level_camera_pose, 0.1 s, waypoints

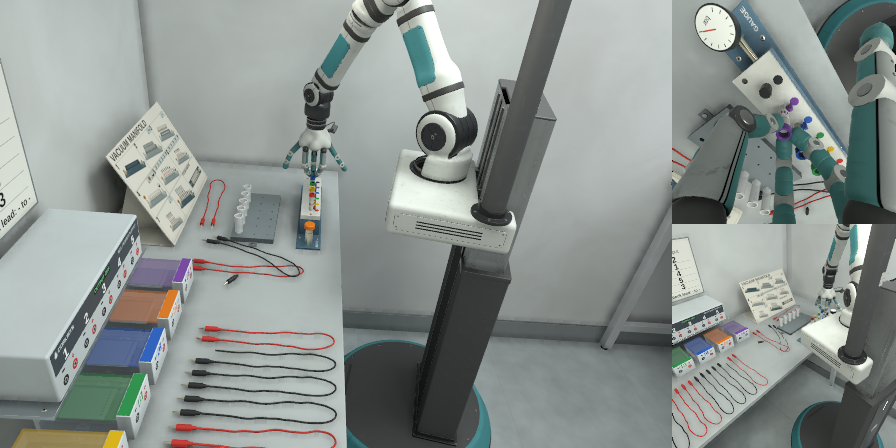R -8 710 1422, 1 100 -1, 1 -1 -100, 11, tips 0 -14 145, 100 -32 140, 8 11 146, -7 10 146, -89 -29 145. Base. Camera 843, 5 53 84, 100 -9 0
R498677606501600499501499400011t500500500i500500500m500500500r500500500l500500500 B500500500

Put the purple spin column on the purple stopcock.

R498678606500600500502500400009t500501499m500499499r501499499
